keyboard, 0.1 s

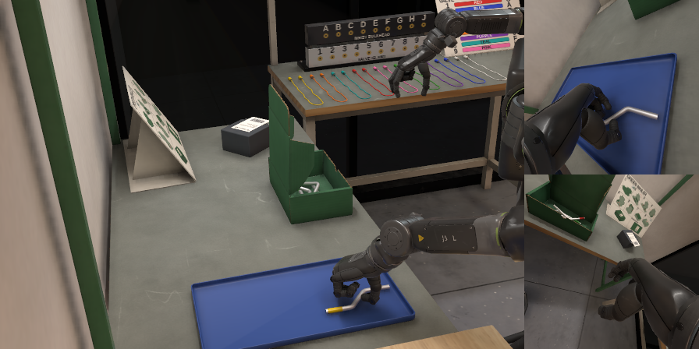R 405 595 1718, 0 100 0, -100 0 6, 60, tips 15 9 124, 23 84 125, 7 84 125, -10 40 66, -21 39 60. L 144 786 999, 0 100 1, 83 0 -55, 11, tips 18 -28 107, 17 -66 108, 7 -43 74, -10 -40 66, -21 -39 60. Base. Camera 1646, -3 44 90, 100 6 0

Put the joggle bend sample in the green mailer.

L> f1
